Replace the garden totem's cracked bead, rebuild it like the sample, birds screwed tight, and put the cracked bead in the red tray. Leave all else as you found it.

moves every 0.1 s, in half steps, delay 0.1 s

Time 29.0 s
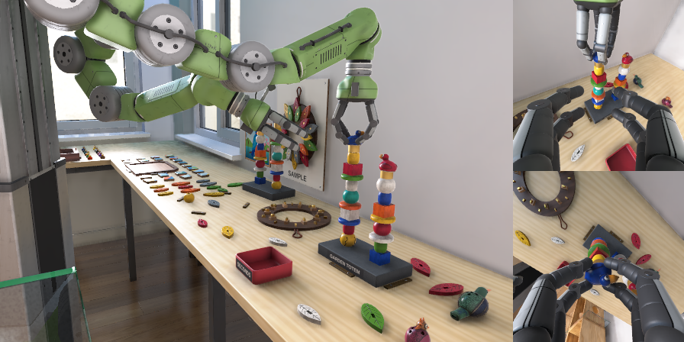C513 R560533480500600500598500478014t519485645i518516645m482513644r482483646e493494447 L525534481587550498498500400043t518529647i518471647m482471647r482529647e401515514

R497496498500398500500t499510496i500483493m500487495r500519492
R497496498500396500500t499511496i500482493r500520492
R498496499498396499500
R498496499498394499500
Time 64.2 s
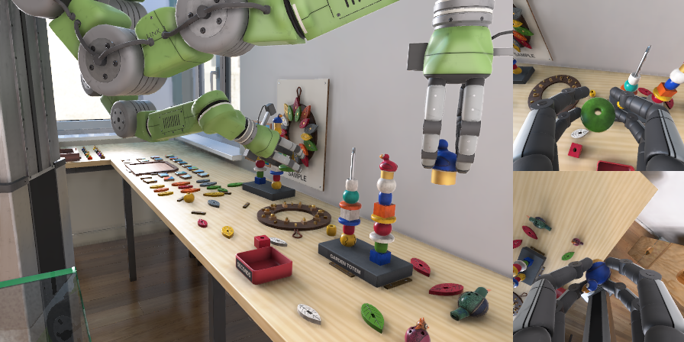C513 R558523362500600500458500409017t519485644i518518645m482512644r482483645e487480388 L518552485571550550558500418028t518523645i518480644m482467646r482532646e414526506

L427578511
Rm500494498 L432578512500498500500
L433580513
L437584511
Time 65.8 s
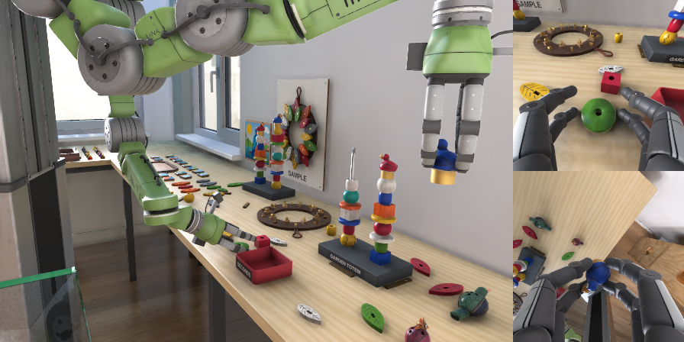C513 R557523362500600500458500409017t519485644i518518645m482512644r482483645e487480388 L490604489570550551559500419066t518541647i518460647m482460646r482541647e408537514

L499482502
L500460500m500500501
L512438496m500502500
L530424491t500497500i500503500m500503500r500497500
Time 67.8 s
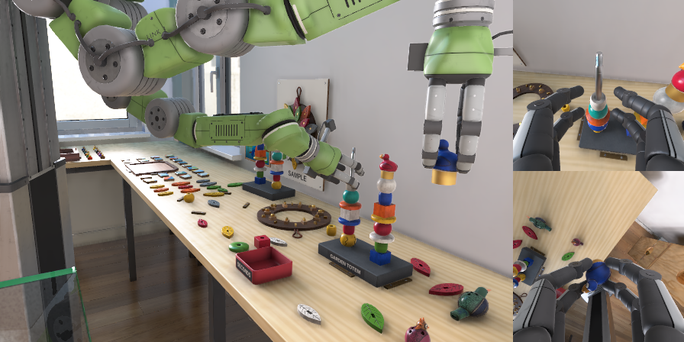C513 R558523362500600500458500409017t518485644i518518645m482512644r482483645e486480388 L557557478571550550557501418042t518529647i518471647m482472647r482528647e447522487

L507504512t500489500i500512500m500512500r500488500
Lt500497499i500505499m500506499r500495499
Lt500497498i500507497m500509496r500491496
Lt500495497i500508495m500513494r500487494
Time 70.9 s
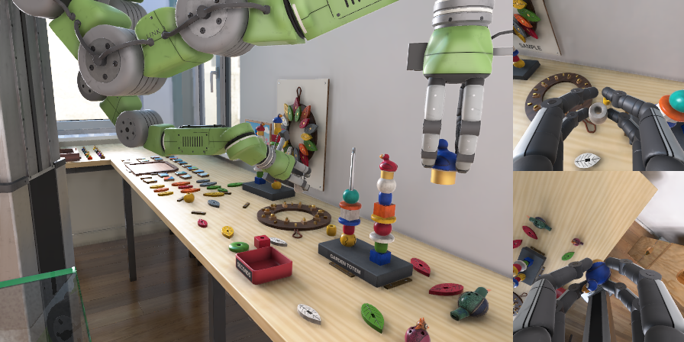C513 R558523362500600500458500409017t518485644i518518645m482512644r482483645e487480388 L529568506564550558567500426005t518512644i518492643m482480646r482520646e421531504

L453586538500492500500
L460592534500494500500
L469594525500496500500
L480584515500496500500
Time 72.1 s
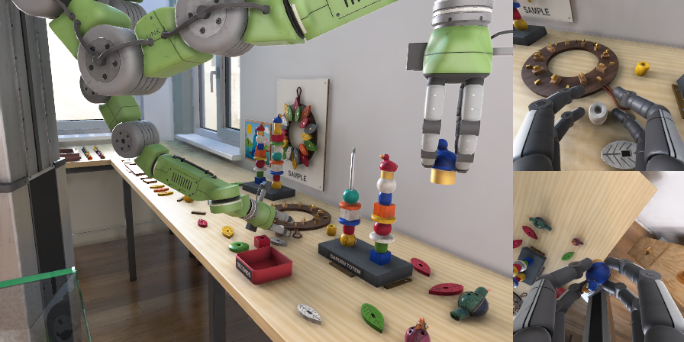C513 R557523362500600500458500409017t518485644i518518645m482512644r482483645e487480388 L518602514560550562572500431041t518529647i518472647m482471647r482529647e418538506

L499496502t500502500i500497500m500498500r500502500
L499482502t500506500i500494500m500495500r500506500
L499462502
L504440491500502500500
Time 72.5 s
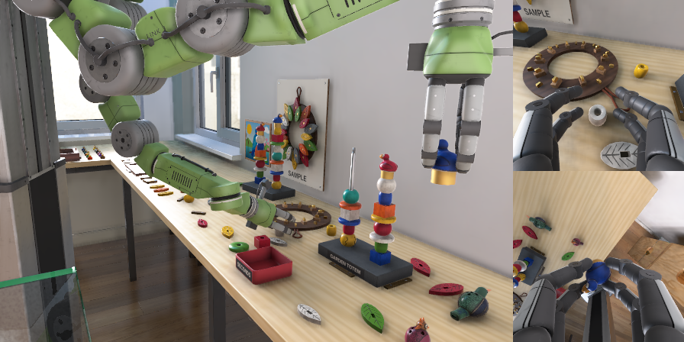C513 R558523362500600500458500409017t518485644i518518645m482512644r482483645e487480388 L519598514560550562572500430051t518534647i518467647m482467647r482533647e416538507

L516426477500504500500
L532430456500506500500
L542440441500508500500
L547448430500510500500
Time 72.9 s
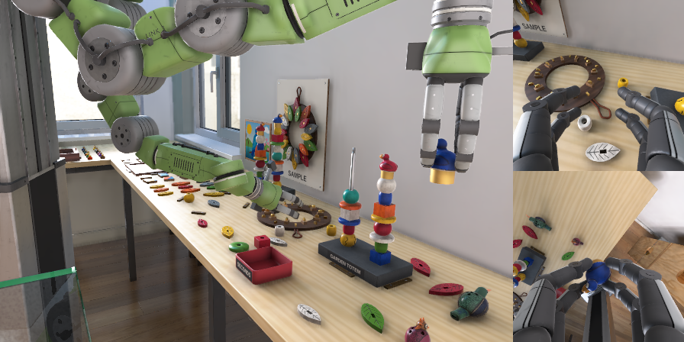C513 R557523362500600500458500409017t518485644i518518645m482512644r482483645e487480388 L525584505563550559568500427054t518535647i518466646m482466647r482535647e420534504

L548450429500510500500
L549450432500510500500
L549450432498510499500
L547450430498510499500
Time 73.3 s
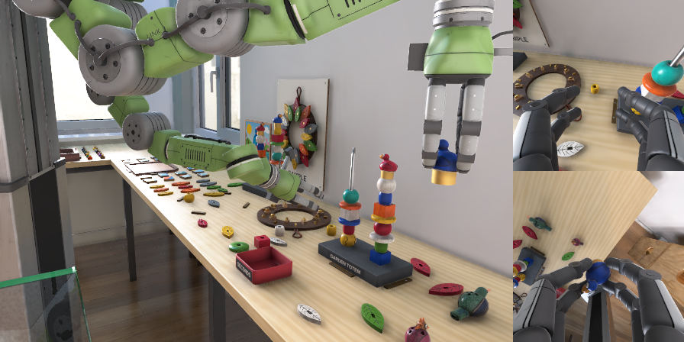C513 R558523362500600500458500409017t518485644i518518645m482512644r482483645e487480388 L537573489567550555563500422054t518535647i518466646m482466647r482535647e430531497

L549452432500510500500
L560458444500510500500
L570466461498508499500
L568484493498506499500
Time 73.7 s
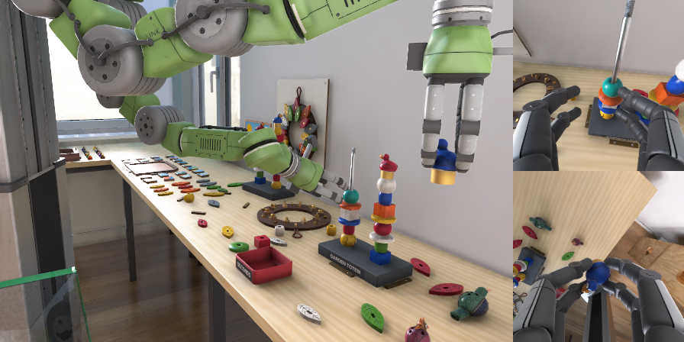C513 R558523362501600500458500409017t518485644i518518645m482512644r482483645e487480388 L548565477570550551558501419054t518535647i518466646m482466647r482535647e439527490

L558504522t500497500i500503500m500503500r500497500
Ri500484494m500495498r500517492 L540510530t500491500i500508500m500509500r500492500
L525506524t500488500i500512500m500513500r500488500
L508504513t500488500i500512500m500512500r500488500
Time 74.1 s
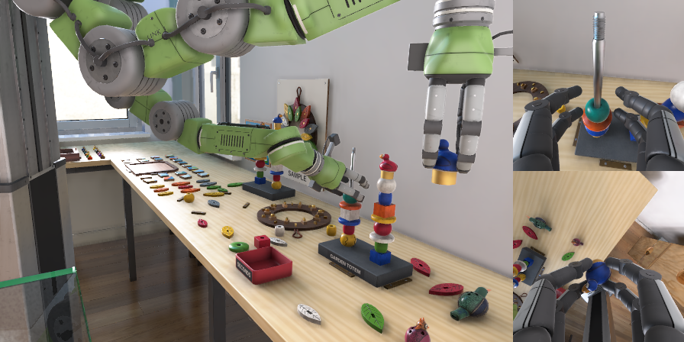C513 R558523363500600500458500409017t518485644i518518645m482513644r482484644e486480388 L561565480571550549557500418039t518527647i518472647m482473647r482528647e449524487

Lt500498499i500503499m500504499r500497499
Lt500498498i500504498m500508497r500494498
L498500503t500496497i500508497m500513495r500488496
Lt500494498i500509497
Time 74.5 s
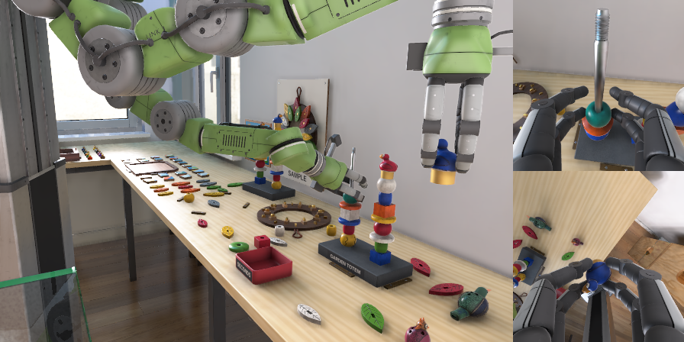C513 R557523362500600500458500409017t518485644i518518646m482513644r482484644e486480388 L561566480571550549557500418028t518522645i518478645m482475647r482526646e449524488

Li500506498
hold
L496498502
hold
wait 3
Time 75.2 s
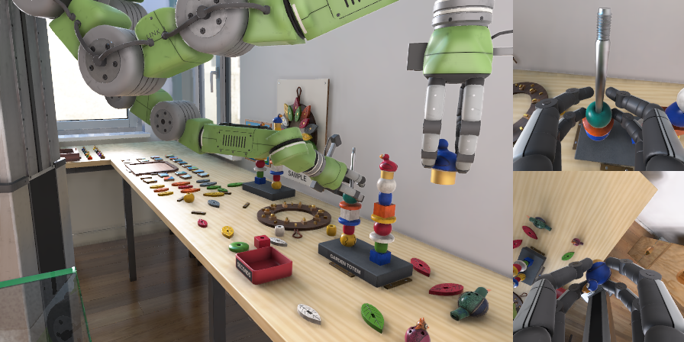C513 R558523362500600500458500409017t518485644i518518646m482513644r482484644e486480388 L561566481571550549557500418016t518517644i518486643m482476646r482526646e449524488

Rr500515493
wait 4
L496484502
L496464502
L499438502
L499418502
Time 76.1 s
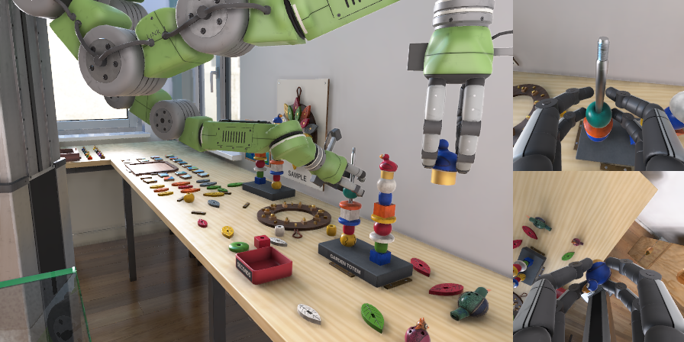C513 R558523362500600500458500409017t518485644i518518646m482513644r482484644e486480388 L561558481572550549556500417016t518517644i518486643m482476646r482526646e448522488

L496404502
L496398502
L499394502
L497398505
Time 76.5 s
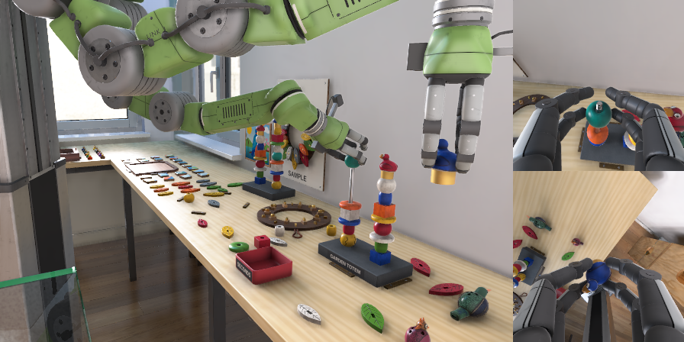C513 R558523362500600500458500409017t518485644i518518646m482513644r482484644e486480388 L561540481572550549556500417016t518517644i518486643m482476646r482526646e448518488

L488410521500502500500
L479434539500504500500
L471486557500506500500
L466540569500508500500
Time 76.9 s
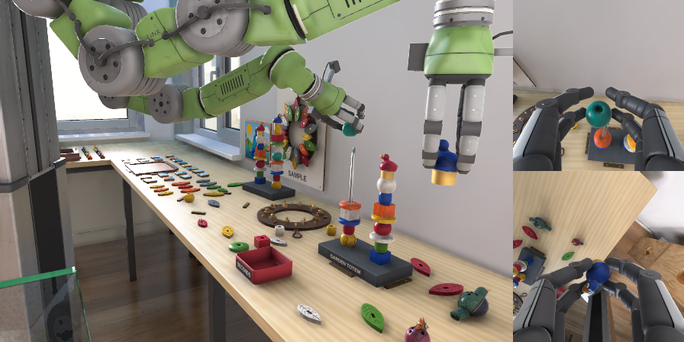C513 R558523362500600500458500409017t518485644i518518646m482513644r482484644e486480388 L558523486573550547554500416016t518517644i518486643m482476646r482526646e447514490

L466572564500510500500
L471582553501510498500
L476588542501510498500
L479592534500512500500
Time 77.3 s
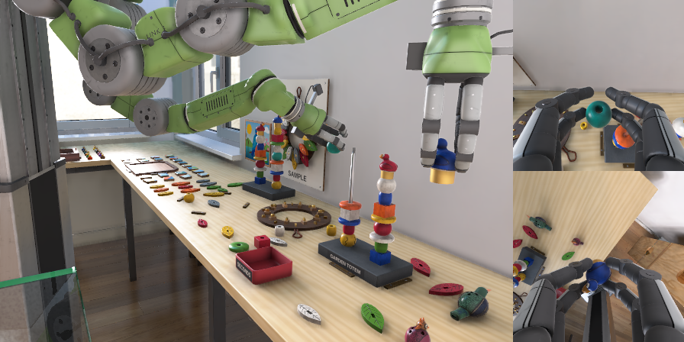C513 R557523363500600500458500409017t518485644i518518646m482513644r482484644e487480388 L551542500577550540547500411016t518517644i518486643m482476646r482526646e432525501

L483594529500512500500
L485596526500512500500
L486598524500512500500
L485598522500510500500
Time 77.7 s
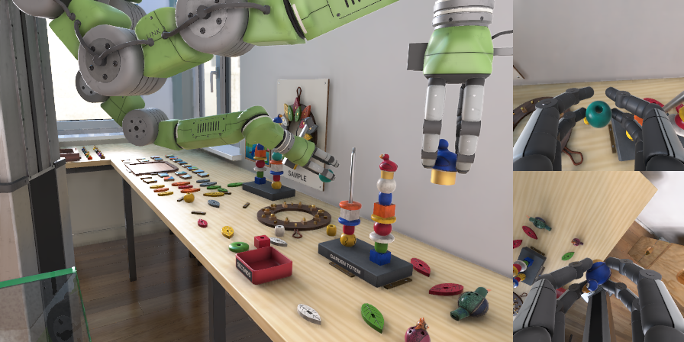C513 R558523362500600500458500409017t518485644i518518646m482513644r482484644e487480388 L549563505580550533538500408016t518517644i518486643m482476646r482526646e424531506

L489598517500510500500
Ri500483493 L490598515500512500500
L491598513498510499500
L492596509498508499500
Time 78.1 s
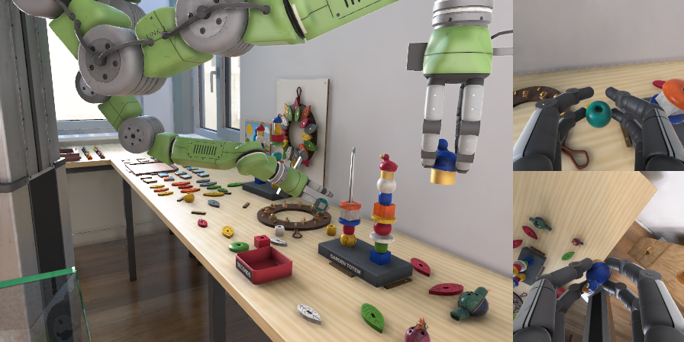C513 R558523362500600500458500409017t518485644i518518646m482513644r482484644e487480388 L547586508582550527531500405016t518517644i518486643m482476646r482526646e421537507

L495580504500506500500
L496562502500504500500
L497540501t500505501i500495502m500507498r500493498
L497524501t500512502i500486503m500497499r500502499
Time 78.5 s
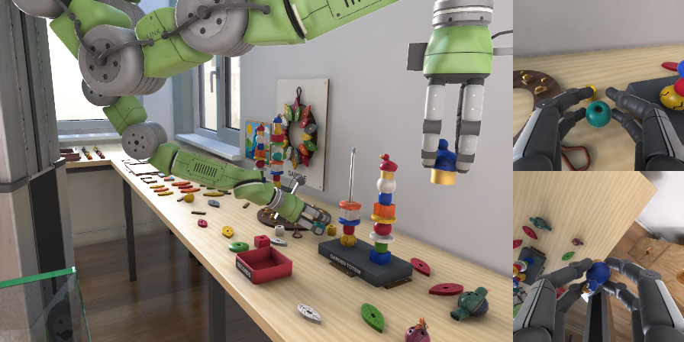C513 R558523362500600500458500409017t518485644i518518646m482513644r482484644e487480388 L546600508583550524528500404017t518518644i518485643m482476646r482526646e424540507

L499510502t500516502i500481503m500490500r500508500
Lt500513502i500484502m500489501r500509501
Lm500492501
Lr500503500
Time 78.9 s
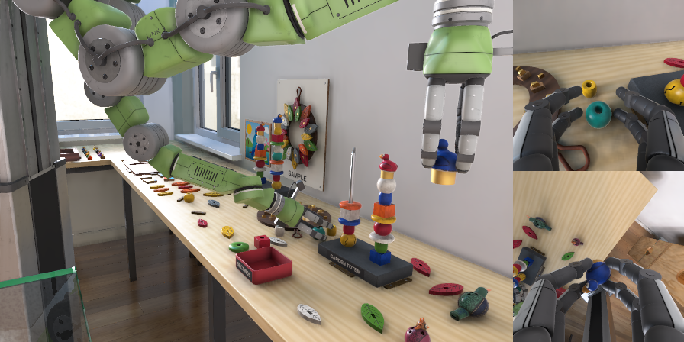C513 R558523362500600500458500409017t518485644i518518646m482513644r482484644e487480388 L547602508583550524528500404052t518534647i518466647m482466647r482534647e424540507

L497496501t500502500i500497500m500498500r500502500
L497482501t500506500i500493500m500494500r500506500
L497462501i500494500r500506500
L493438493500496500500
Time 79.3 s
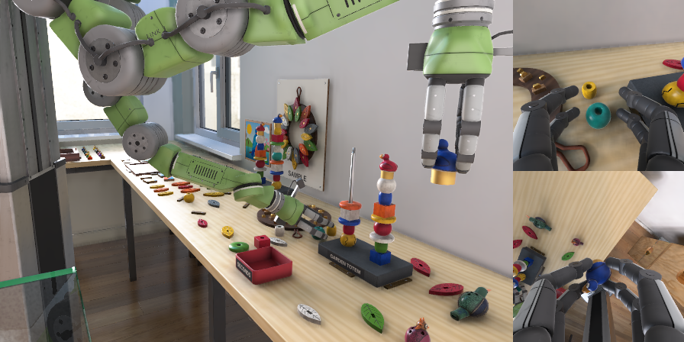C513 R558523362500600500458500409017t518485644i518518646m482513644r482484644e487480388 L546598508583550524528500404063t518539647i518461647m482461647r482539647e423539507

L486420478500490500500
L476422457500486500500
L472434438501482498500
L478440425501480498500
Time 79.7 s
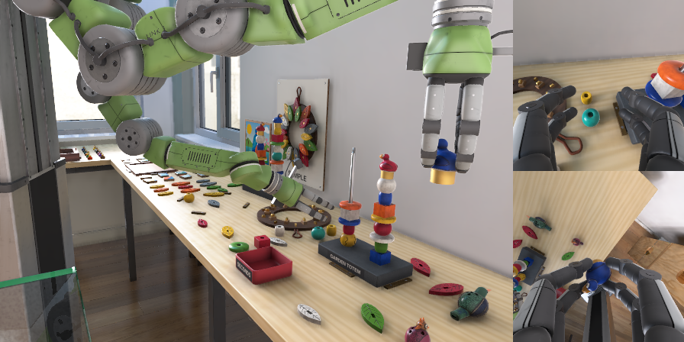C513 R557523362500600500458500409017t518485644i518518646m482513644r482484644e487480388 L542582499580550532537500407065t518541647i518459647m482459647r482541647e420536506

L490444418500480500500
L507448415500480500500
L523456416500480500500
Ri499482493r499515494 L546468432500482500500
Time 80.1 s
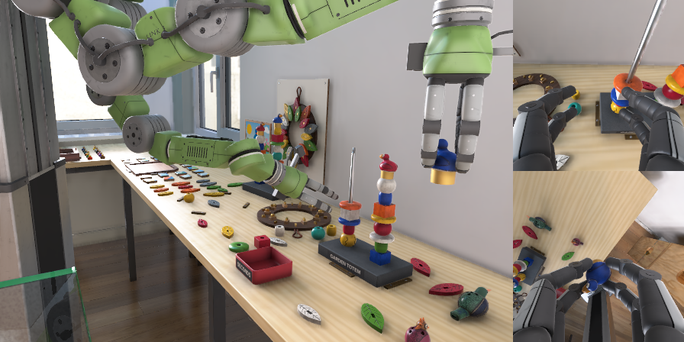C513 R558523362500600500458500409017t518485644i518518646m482513644r482484644e487480388 L542572484576549543549500413066t518541647i518459647m482459647r482541647e427534499

L563482453499486502500
L566496492499492502500
L558508525t500497500i500503500m500503500r500497500
L541510532498500499500t500492500i500508500m500508500r500492500
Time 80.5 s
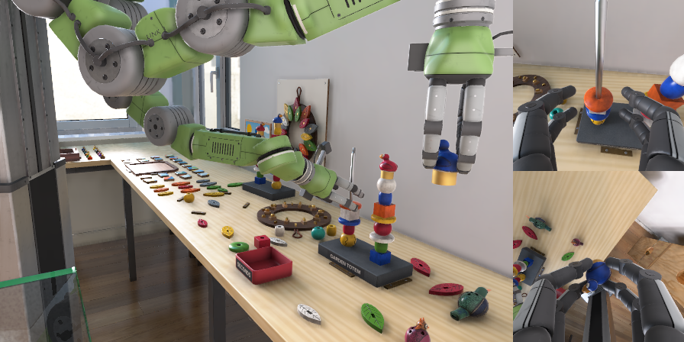C513 R558523362500600500458500409017t518485644i518518646m482513644r482483645e487480388 L556570477571550550557501418065t518541647i518459647m482459647r482541647e445527487

L523506523t500488500i500512500m500512500r500488500
L509502511t500488500i500512500m500512500r500488500
Lt500498499i500503499m500503499r500497499
Lt500498498i500504498m500507498r500493498e503480499
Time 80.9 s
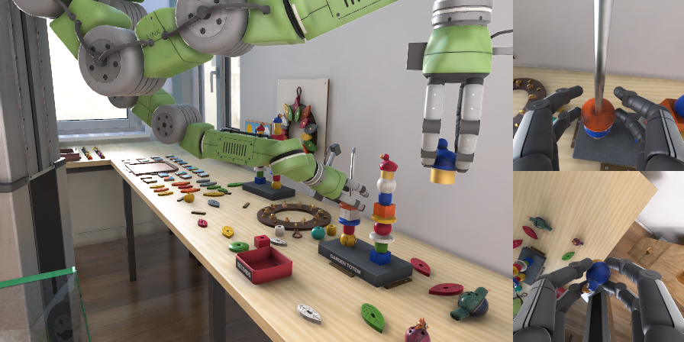C513 R557523363501600500458500409017t518485644i518518646m482513644r482483645e486480388 L561571480571550550557500418041t518528647i518471647m482467647r482533647e450526487

Lt500496498i500508498m500513497r500488497e503480499
Li500509498r500487497
Lm500513497
hold
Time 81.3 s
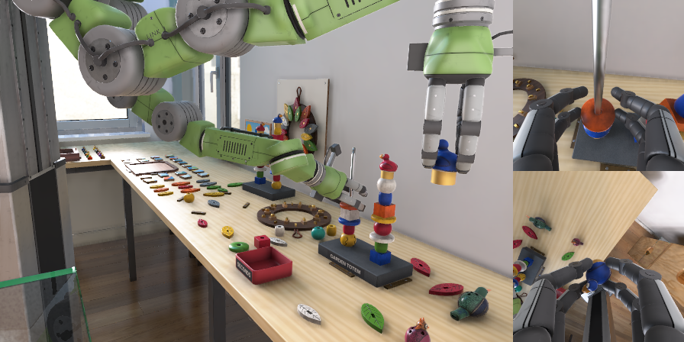C513 R558523362500600500458500409017t518485644i518518646m482513644r482483645e486480388 L561571480571550549557500418030t518524645i518479644m482467647r482532646e450524487

Li500501500
hold
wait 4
L496482502
L496462502
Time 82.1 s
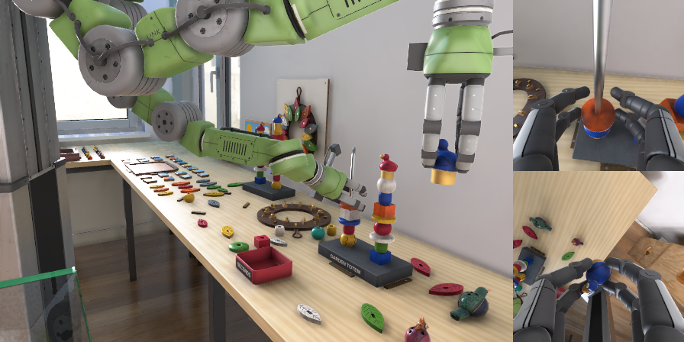C513 R558523362500600500458500409017t518485644i518518646m482513644r482483645e486480388 L561570480571550549557500418029t518524645i518480644m482467646r482532646e450524487

L499436502
L499412502
L496398502
L496392502
